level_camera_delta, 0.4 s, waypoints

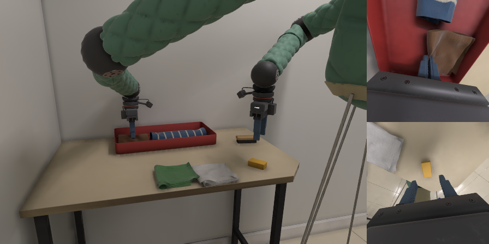R 269 293 859, 0 100 0, 54 0 84, 56. L -228 376 1088, 2 99 -12, 25 -12 -96, 3. Base. Camera 417, 0 28 96, 100 0 0

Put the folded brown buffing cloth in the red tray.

R500500500500500500500 L498510506499500499497 B500500500
